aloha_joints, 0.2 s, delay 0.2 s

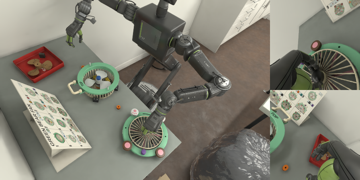R joints 119 77 -107 123 75 -71 49, 440 -313 195, -2 0 -100, 100 0 -2, 42, tips 15 18 124, 24 75 125, 6 75 125, -10 40 66, -21 39 60. L joints 72 75 -77 108 59 -58 45, 503 377 80, 0 -1 -100, -100 -9 0, 29, tips 16 -24 124, 23 -67 125, 6 -69 126, -10 -42 56, -22 -41 51. Torso joints 360. Base. Camera 921 536 962, -50 -35 -79, -68 72 12
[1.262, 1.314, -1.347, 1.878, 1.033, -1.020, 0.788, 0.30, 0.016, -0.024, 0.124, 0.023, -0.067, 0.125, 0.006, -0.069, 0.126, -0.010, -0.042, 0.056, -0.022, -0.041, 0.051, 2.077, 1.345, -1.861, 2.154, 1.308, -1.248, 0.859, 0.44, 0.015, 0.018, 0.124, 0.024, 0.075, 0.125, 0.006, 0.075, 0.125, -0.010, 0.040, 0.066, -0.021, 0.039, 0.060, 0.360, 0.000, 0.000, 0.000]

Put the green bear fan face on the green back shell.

[1.350, 1.250, -1.280, 1.961, 1.105, -1.178, 0.770, 0.15, 0.017, -0.039, 0.120, 0.023, -0.061, 0.123, 0.006, -0.060, 0.123, -0.010, -0.043, 0.056, -0.021, -0.041, 0.051, 2.077, 1.346, -1.861, 2.154, 1.308, -1.247, 0.859, 0.44, 0.014, 0.019, 0.124, 0.024, 0.075, 0.125, 0.006, 0.075, 0.125, -0.010, 0.040, 0.066, -0.021, 0.039, 0.059, 0.360, 0.000, 0.000, 0.000]
